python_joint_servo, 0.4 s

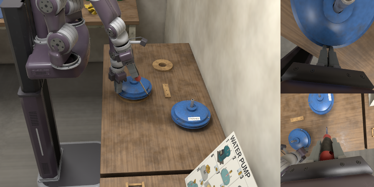R joints 16 -9 28 131 28 11 137, 350 -249 303, 34 0 -94, 1 -100 0, 33. L joints -46 38 45 90 1 7 -106, 284 -47 58, 0 0 -100, 48 -88 0, 8. Torso joints 815. Base. Camera 261 -1403 1080, 8 79 -61, 100 -9 2
right.servo_j([0.274, -0.156, 0.496, 2.295, 0.497, 0.199, 2.389])
right.gripper.move(0.033)
left.servo_j([-0.809, 0.666, 0.793, 1.569, 0.018, 0.116, -1.849])
left.gripper.move(0.008)
torso.move(0.815)
base.move(0.000, 0.000, 0.000)

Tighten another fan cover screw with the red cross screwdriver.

right.servo_j([0.274, -0.157, 0.496, 2.295, 0.497, 0.199, 2.389])
right.gripper.move(0.001)
left.servo_j([-0.809, 0.638, 0.788, 1.589, 0.016, 0.129, -1.848])
left.gripper.move(0.000)
